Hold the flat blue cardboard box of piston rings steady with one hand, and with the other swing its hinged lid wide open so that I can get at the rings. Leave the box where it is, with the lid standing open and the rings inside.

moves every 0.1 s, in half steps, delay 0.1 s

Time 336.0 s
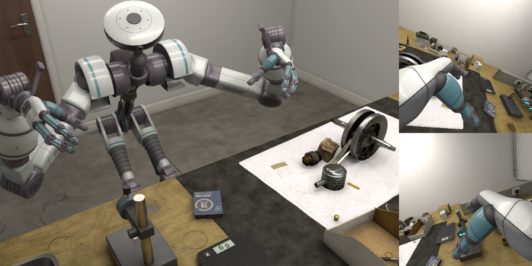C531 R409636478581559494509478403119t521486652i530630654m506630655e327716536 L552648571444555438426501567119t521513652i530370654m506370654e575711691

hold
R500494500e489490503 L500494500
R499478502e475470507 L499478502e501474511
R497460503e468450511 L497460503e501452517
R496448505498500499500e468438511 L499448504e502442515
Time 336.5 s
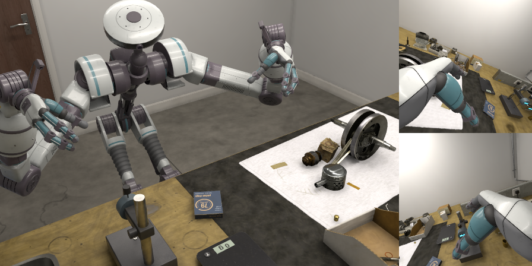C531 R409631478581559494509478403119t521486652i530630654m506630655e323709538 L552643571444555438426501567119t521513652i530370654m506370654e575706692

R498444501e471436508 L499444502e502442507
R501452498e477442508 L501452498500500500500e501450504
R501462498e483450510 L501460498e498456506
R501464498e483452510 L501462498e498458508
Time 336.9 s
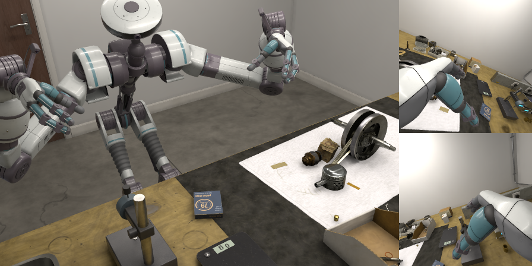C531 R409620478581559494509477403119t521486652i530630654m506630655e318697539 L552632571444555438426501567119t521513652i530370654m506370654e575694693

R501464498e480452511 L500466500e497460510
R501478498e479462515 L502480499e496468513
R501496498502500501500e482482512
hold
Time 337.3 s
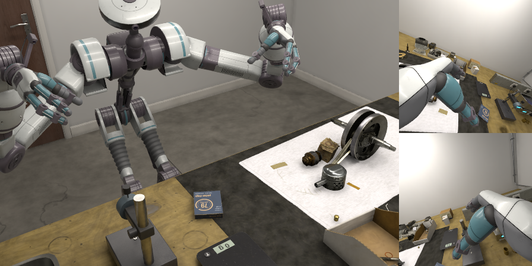C531 R409615478581559494509478403119t521486652i530630654m506630655e314689542 L552627571444555438426501567119t521513652i530370654m506370654e574688696

hold
hold
hold
hold
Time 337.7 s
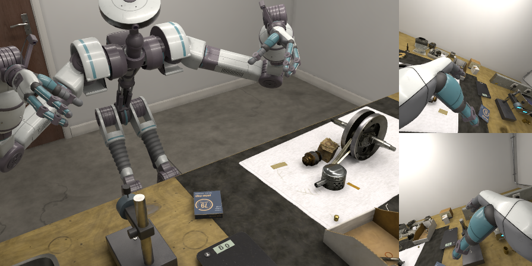C531 R409616478581559494509478403119t521486652i530630654m506630655e314689542 L552628571444555438426501567119t521513652i530370654m506370654e574688695

Ri498500500m500484500 L500500500
Ri495500500m500452488
Ri493500499m502431459
Ri494500499m503443442
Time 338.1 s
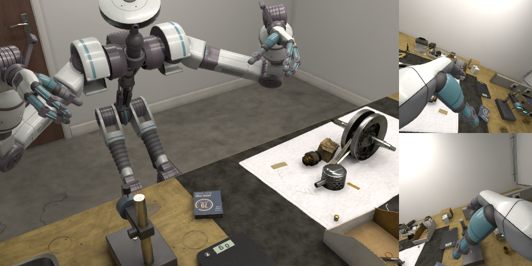C531 R409616478581559494509478403093t521486652i524629653m506570630e314689542 L552628571444555438426501567119t521513652i530370654m506370654e574688695

Rm503471452
hold
Rm500499492
hold
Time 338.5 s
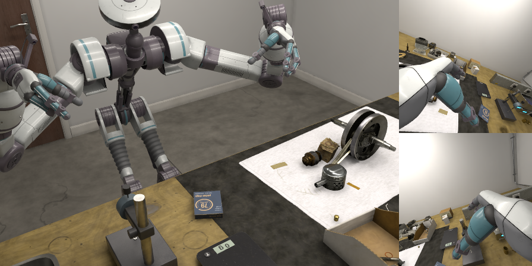C531 R409616478581559494509478403085t521486652i522629653m509555594e314689542 L552628571444555438426501567119t521513652i530370654m506370654e574688695

Rm500500499
hold
R502500501 L498500499
R515512504 L489508487501504496500
R533528507502502501500 L478516469500508492500
R555548510506504500500 L463528448499514487500
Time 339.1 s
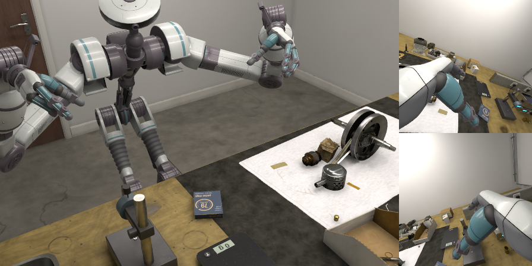C531 R412618479581559494508478403086t521486652i522629653m509555593e315690542 L550630568444557440428503569119t521513652i530370654m506370654e574689693

R571562514508504500500 L453540432500520485500
R577572516506504500500 L448548427499522483500
R574574517506504500500 L448550429499522483500
R574576519506504502500 L447552431499520483500
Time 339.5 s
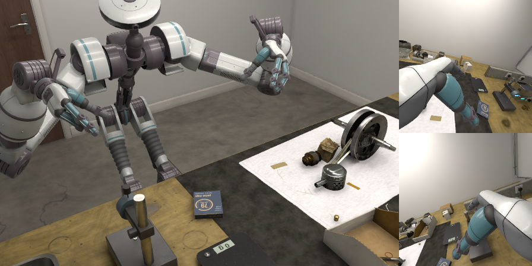C531 R430635482580559494505484401086t521486652i522629653m509555593e320698542 L537641552443565450442512581119t521513652i530370654m506370654e572693680

R572576519506504502500 L449554431499520483500
R570578518506502500500 L452558434499520483500
R568580516506502500500 L454562435497520482500
R566582517506504502500 L454564437499520483500
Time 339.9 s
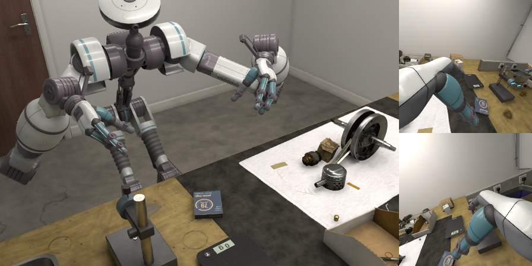C531 R445652486580560495503489401086t521486652i522629653m509555593e328708544 L527654538445572458458519589119t521513652i530370654m506370654e567698668

R564582516506504502500 L453566439498520485500
R562582516506504500500 L457566440498518485500
R562584516506504500500 L459568440498518485500
R562586518 L460570443499518483500
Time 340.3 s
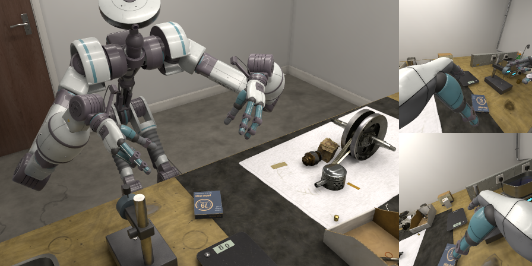C531 R457667489580560495500493400086t521486652i522629653m509555593e335718547 L519667527447577465472523593119t521514652i530370654m506370654e562703658

R562586518504502501500 L460572443499518483500
R558586515506504502500 L460574443498518485500
R558586515506504502500e530542525 L464574444498518485500
R554584515504502499500e526538526 L467572449500518485500
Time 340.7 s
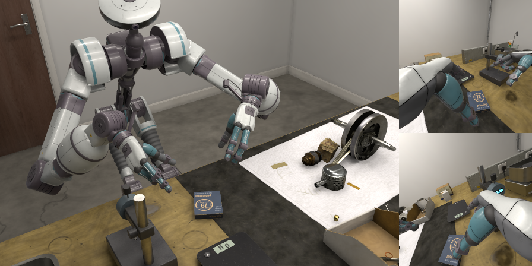C531 R471688493579561496498497400086t521486652i522629653m509555593e343728553 L510685514453584472490527596119t521514652i530370654m506370654e556707650

R546576513504502499500 L469564456499516487500
R539564509504502501500 L475556464499512489500
R533552509502502501500 L482546470498510491500
R525540507502502501500 L486536477498508493500
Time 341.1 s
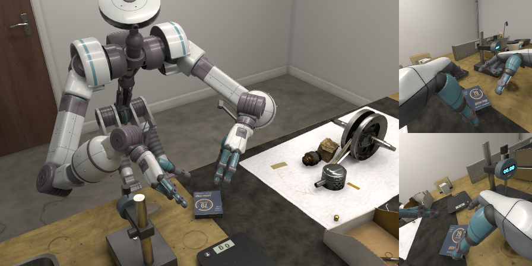C531 R479702495579561497496499400086t521486652i522629653m509555593e348735558 L505697506457587476502527596119t521514652i530370654m506370654e551709643

R517530505 L488526484499506496500
R508514502 L495514490499502496500
hold
hold
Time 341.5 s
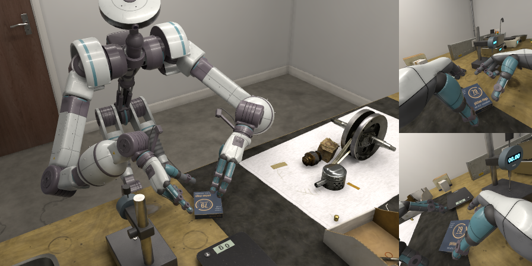C531 R481704495579561496496500400086t521486652i522629653m509555593e350737559 L504700504458588477504528596119t521514652i530370654m506370654e550710642

hold
hold
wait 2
R502500501
hold
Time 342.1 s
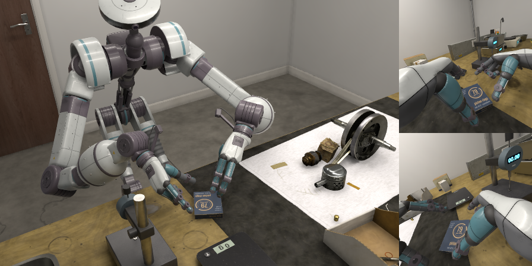C531 R481704495579561497496500400086t521486652i522629653m509555593e350737559 L504700504458588476504528596119t521514652i530370654m506370654e550710642

hold
hold
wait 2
R507522504 L481524494506502502500
R514542508502498501500e498512514 L464548488510504503500
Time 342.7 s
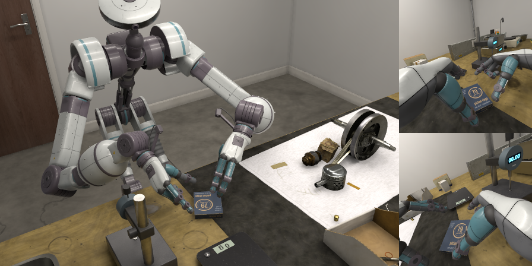C531 R482707496579562497496500400086t521486652i522629653m509555593e350737560 L501703504457588479505525597119t521514652i530370654m506370654e549711641

R519550507e500514515 L458558480512504503500
R518540501 L465548475512504503500
R516534501 L475536478512504501500
R512526501 L487524482510504501500
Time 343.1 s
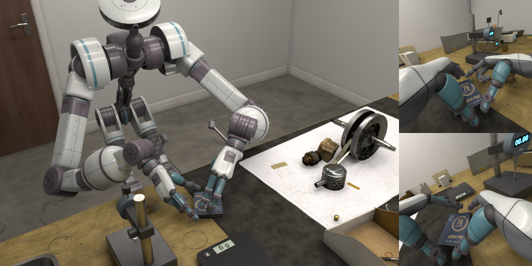C531 R485715496579562498497501400086t521486652i522629653m509555593e351740563 L495712500455589487507518598119t521514652i530370654m506370654e544712635

R506520502 L494516486508502502500
R502512501 L499508489504502501500
R502506501 L501502488
L502500486
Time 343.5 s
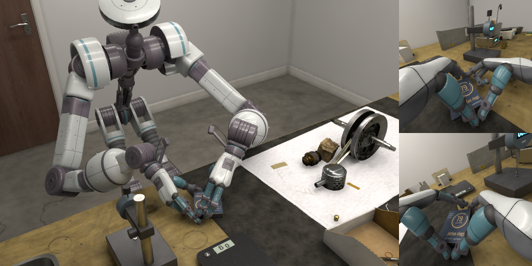C531 R486717497579561498497501400086t523486652i522630652m509555593e351741564 L494714497454589491509514599119t521514652i530370654m506370654e542711632

Rt498501500 L502500486
Ri499500500 L501500488
Rt497501500 L501498490
Ri499499500 L500496492
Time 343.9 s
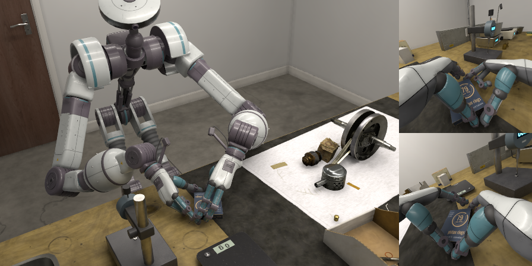C531 R486717497579561498497501400087t523485652i522631652m509555593e351741564 L494714495455589491509514599119t521515651i530370654m506370654e541711630

Rt496502500 L500494492
L500492494t500498501
Ri499497501 L502488494t500497501
Rt496503501 L502488494
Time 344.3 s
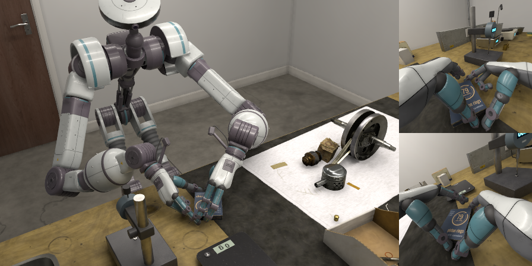C531 R486717497579561498497501400088t523485651i522631652m509555593e351741564 L495712494455589491509514599119t521516651i530370654m506370654e541709628

Ri500494502 L502484494498498499500t501496501
R502506499t497510503i499489504 L501478496496496499500e508490500
R503506497t499511502i500491503 L502470494492496498500t501495502e510490503
R502506494t499503501i500490503 L502464492488494499500e507496506
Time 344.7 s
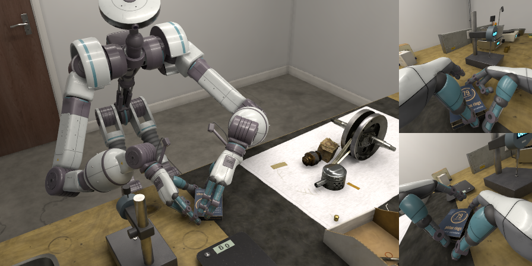C531 R486717496579561498497501400083t523488653i522628653m509555593e351742564 L495707493456589488507517598119t522515651i530370654m506370654e542707628

R504506495t498504501i500488503m500500498 L503462490484492497500
R503506497t498506502i500486503m500499496 L505464491482492497500t500494502
Rt498509502 L504476493486496498500
Rt498511503i499487502m500500496
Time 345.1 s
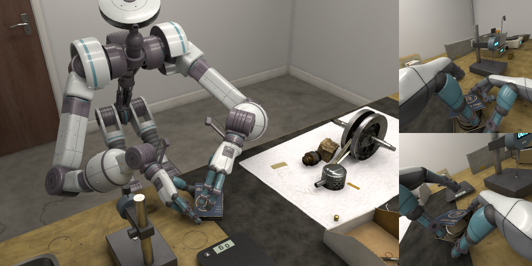C531 R486717495579561497497500400080t523488652i522622655m509554589e351741564 L496699491458587476503528596119t522511653i530370654m506370654e543708629

Ri499489502m500500496
Rt499510503m500500496 Lt500499500
Rm500500496 Lt499500500
Lt499501500
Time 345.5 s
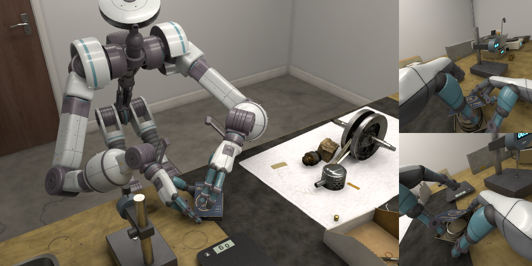C531 R486717495579561497497500400079t523489653i522622655m509554585e351741564 L496699491458587476503528596119t522511653i530370654m506370654e543708629

Rm500500496 Lt499502499
hold
Rm500500496 Lt500502499
L502502499
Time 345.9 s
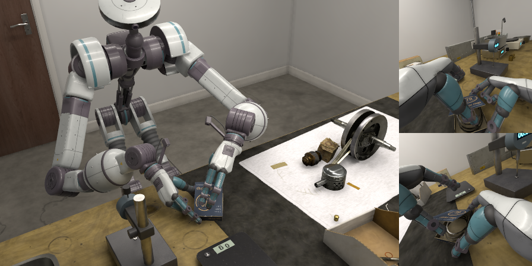C531 R486717495579561497497500400079t524489653i522622655m509554581e351741564 L496699491458587476503528596119t521512652i530370654m506370654e543708630

hold
Ri499490501m500502499 L501502498t500501500
hold
hold
hold
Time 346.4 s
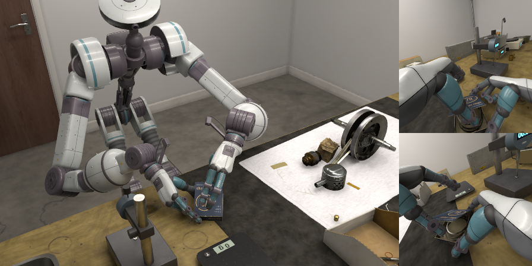C531 R486717495579561497497500400079t524489653i522621654m509556579e351741564 L496699491458587476503528596119t521514652i530370654m506370654e543708629

L502482494492502498500
L501462488482506497500
L502446478474502497500
R499508502 L501444467473494499500
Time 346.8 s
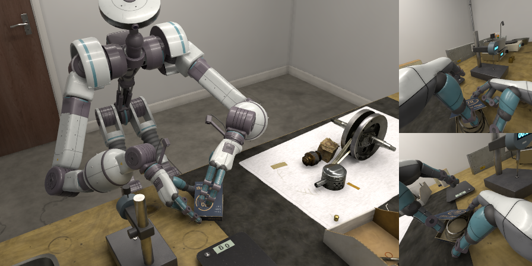C531 R486717495579561497497500400079t524489653i522621654m509556579e351741564 L496692488459585467505539592119t521514652i530370654m506370654e542708629

R498508501 L500450456473490499500
R496508501 L498460448476492497500
R495506503 L497474439
R495506503 L497486432
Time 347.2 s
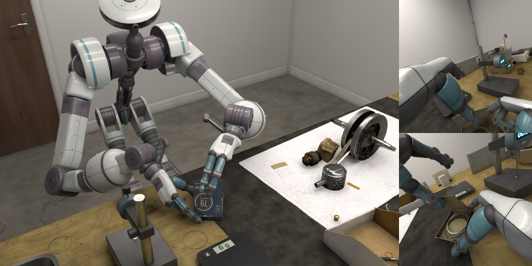C531 R485717496579561497497500400078t525490653i523621654m509556579e351741564 L496684478462579452502552585119t521514652i530370654m506370654e538707623

R496506501 L497498430498498499500
L500504435
L501512444
L504514451
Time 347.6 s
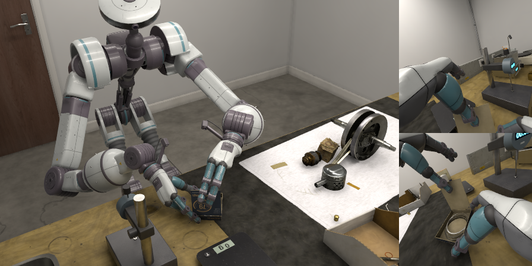C531 R485717496579561497497500400079t525489653i523622654m509556579e350741564 L496683463462579452501553585119t522515651i530370654m506370654e532702613

Rt498512503i498488502 L503518459
L505516468
L503512476
L504510485
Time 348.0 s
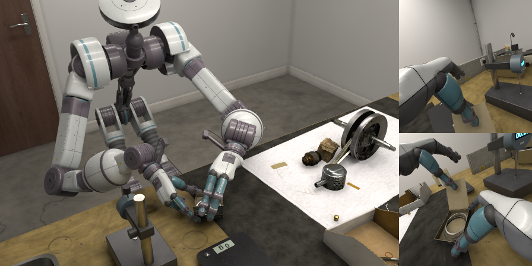C531 R485717496579561497497500400078t524491653i523621654m509556579e350741564 L497686456462579451501553585119t522515651i530370654m506370654e528699609

L502506492
hold
hold
hold
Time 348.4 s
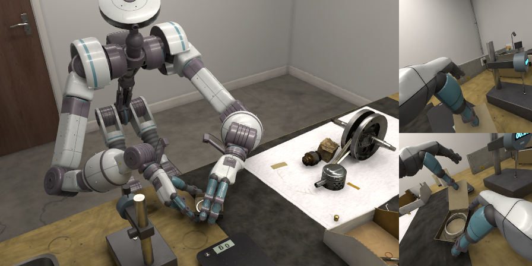C531 R485717496579561498497500400077t524491654i522621654m509556579e350741564 L497687455463579451501553585119t522515652i530370654m506370654e527699608

Rt499507501i499491501 L499494504e509494505
Rt500502501i500497501 L501486513
Rt500499500i500501500 L504472524
R499504498 L509464534
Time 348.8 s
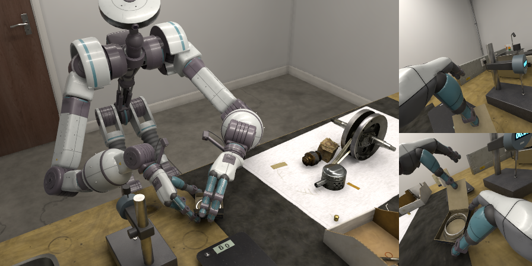C531 R485717496579561497497500400080t525489653i523622654m509556579e350741564 L497683459463579451501553585119t522514652i530370654m506370654e530699610

R497502497i499501500 L514456546
R491502495t499500500i499502500 L517454557
R478498496t499498500i499504500 L520456566
R468492497t498498499i499507498m500499504 L524460569
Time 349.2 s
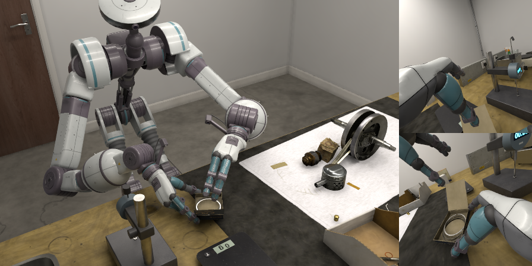C531 R481717495579561497497500400082t525489653i523626654m509556579e348741565 L501673471463579451501553585119t522514652i530370654m506370654e537699617

R461480497t498497499i499507498m500500507 L526466568
R460464501t498498500i499503499m500500507e464480488 L529470567
R462442508t498499500m500500507e471474479 L526476562
R467424520m500499506e482472476 L524480555
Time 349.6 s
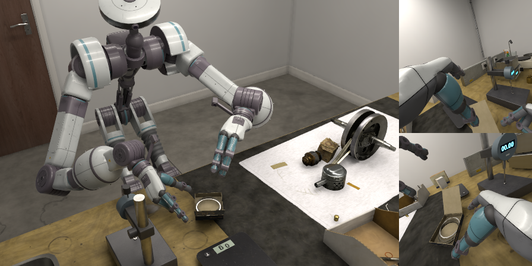C531 R474709496579561497497500400086t523486652i522630653m509556587e341737562 L506667484463579451501554584119t522514652i530370654m506370654e545700626

R474416532m500499506e493472475 L520486545
R478414540e500472473 L517490536
R484424541e503476474 L510494524
R489440538 L504496514
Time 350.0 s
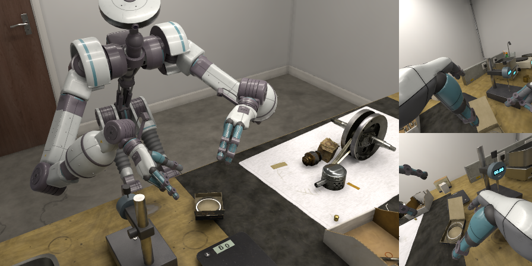C531 R469692504579561497496500400086t522486652i522630653m509555592e341732557 L509665492463579451501553585119t522514652i530370654m506370654e550700632

R494462527 L503498505
R497480518
R498492508
L500500500
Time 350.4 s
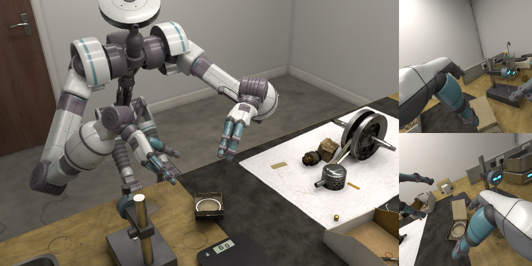C531 R468686508579562498497500400086t522486652i522630653m509555592e342730555 L510665492463579451501553585119t522514652i530370654m506370654e550700633

hold
R500500500
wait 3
L499500502
hold
hold
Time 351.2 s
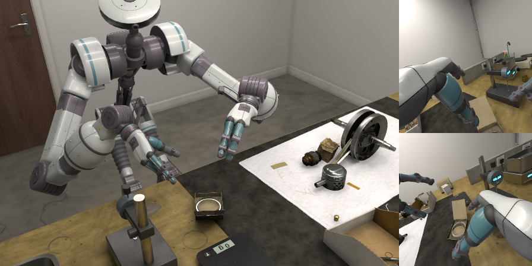C531 R468686508579562498497500400086t522486652i522630653m509555592e342730555 L510665493463579451501553585119t522514652i530370654m506370654e550700633

hold
hold
hold
hold
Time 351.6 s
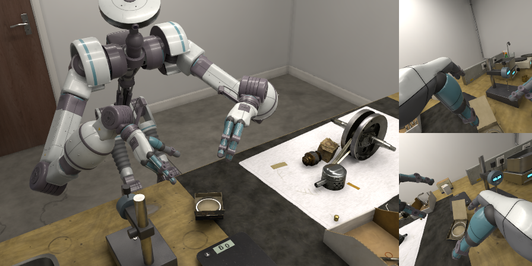C531 R468686508579562498497500400086t522486652i522630653m509555592e342730555 L510665493463579451501553585119t522514652i530370654m506370654e550700633

hold
hold
hold
hold
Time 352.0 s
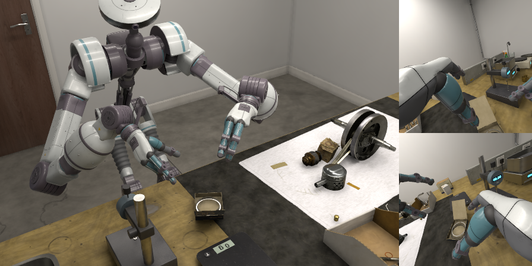C531 R468686508579562498497500400086t522486652i522630653m509555592e342730555 L510665493463579451501553585119t522514652i530370654m506370654e550700633

done
